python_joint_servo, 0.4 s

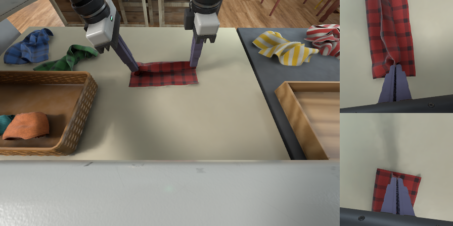R joints 115 17 -115 81 -66 76 -38, 525 -82 828, 7 0 -100, -99 -8 -7, 2. L joints 88 39 -76 97 93 -88 -27, 499 121 830, 9 -25 -96, -99 -9 -7, 2. Torso joints 192. Base. Head 0 60. Camera 137 0 1144, 50 0 -87, 0 -100 0
right.servo_j([2.014, 0.303, -2.008, 1.420, -1.161, 1.329, -0.661])
right.gripper.move(0.002)
left.servo_j([1.533, 0.686, -1.322, 1.696, 1.627, -1.534, -0.478])
left.gripper.move(0.002)
torso.move(0.192)
base.move(0.000, 0.000, 0.000)
head.move(0.000, 1.046)

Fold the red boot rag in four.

right.servo_j([1.998, 0.307, -2.018, 1.444, -1.178, 1.304, -0.644])
right.gripper.move(0.000)
left.servo_j([1.515, 0.699, -1.326, 1.716, 1.615, -1.519, -0.475])
left.gripper.move(0.000)
